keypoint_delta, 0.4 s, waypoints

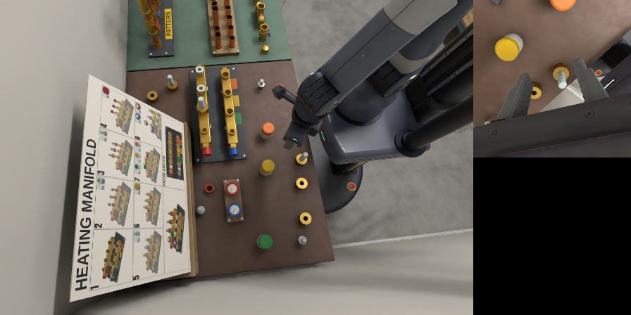R 176 657 281, -1 100 1, 44 -1 90, 54. Base. Camera 801, 3 95 31, 100 -3 0

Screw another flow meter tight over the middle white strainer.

R556552477517501493488501504 B500500500
